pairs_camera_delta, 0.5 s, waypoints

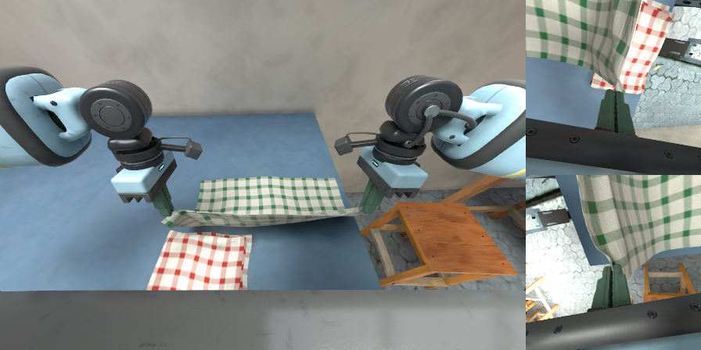R 224 67 374, -1 82 57, 0 -57 82, 2. L -206 73 375, -1 81 58, 2 58 -81, 1. Base. Head 0 52. Camera 1306, 0 -62 -78

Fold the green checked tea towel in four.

R: position x=+6 y=-33 z=+41 rotation rx=-4.8 ry=+0.1 rz=+0.2 grip=-2 | L: position x=+5 y=-28 z=+46 rotation rx=-5.0 ry=+0.2 rz=+0.2 grip=-1 | head pan=-0.1 tilt=-0.1
